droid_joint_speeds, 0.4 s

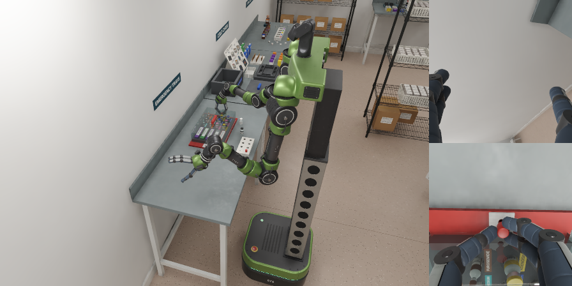R joints 36 34 54 30 -63 129, 609 -551 50, -4 2 -100, -99 -13 4, 5, tips 0 -11 145, 12 11 146, -12 11 147. L joints 25 0 135 -1 -104 -2, 529 430 318, 86 40 -33, -31 -11 -94, 126, tips 0 75 145, 12 -74 147, -12 -74 147. Torso joints 736. Base. Camera -25 1451 1364, 26 -75 -61, -95 -32 -2

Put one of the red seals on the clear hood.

[0.00, 0.02, -0.10, 0.02, 0.07, -0.04, 1.00, 0.000, 0.000, 0.000, 0.000, 0.000, 0.000, 0.000, 0.000, 0.000, 0.00, 0.00, 0.00, 0.00, 0.00, 0.00, 0.00, 0.000, 0.000, 0.000, 0.000, 0.000, 0.000, 0.000, 0.000, 0.000, 0.000, 0.000, 0.000, 0.000]
